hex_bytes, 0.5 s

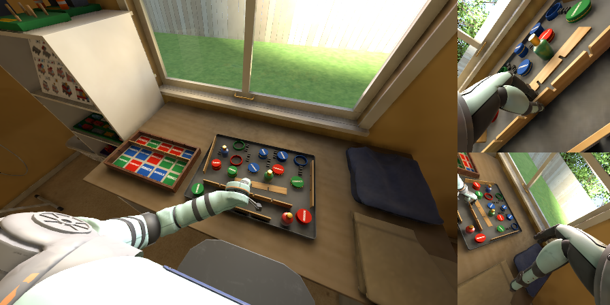R 431 223 60, 0 100 -1, -7 1 100, 81, tips 13 -10 103, 18 89 104, 3 90 105. L 56 637 298, 0 100 0, -31 0 -95, 2, tips 12 -31 106, 18 -46 106, 4 -46 106. Camera 664, -2 77 64, 100 2 0

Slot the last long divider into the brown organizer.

8008008008008008000008008008008008008008008008007FF7FB549800800800FFF8187777C37F884D7DA7FF8097E6
